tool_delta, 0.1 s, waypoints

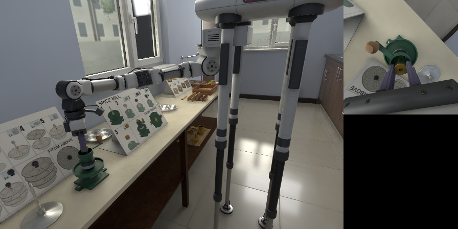R -359 359 640, 1 100 -1, 43 -1 -90, 27. Base. Camera 515, -2 36 93, 100 6 0

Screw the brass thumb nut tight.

R500500500500500553473 B500500500
